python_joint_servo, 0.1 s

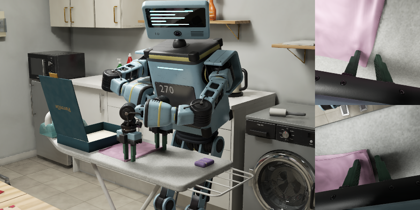R joints 100 -6 -106 95 -97 75 -78, 322 105 893, 0 0 -100, -1 100 0, 33. L joints 80 20 -71 78 64 -94 54, 532 111 893, 0 1 -100, 0 100 1, 33. Torso joints 482. Base. Camera 1792 1438 1516, -72 -66 -21, -68 74 -1
right.servo_j([1.752, -0.101, -1.854, 1.659, -1.690, 1.306, -1.361])
right.gripper.move(0.033)
left.servo_j([1.400, 0.350, -1.240, 1.368, 1.120, -1.646, 0.935])
left.gripper.move(0.033)
torso.move(0.482)
base.move(0.000, 0.000, 0.000)

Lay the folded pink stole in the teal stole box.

right.servo_j([1.749, -0.097, -1.857, 1.660, -1.691, 1.301, -1.359])
left.servo_j([1.402, 0.342, -1.244, 1.356, 1.116, -1.648, 0.938])
torso.move(0.481)
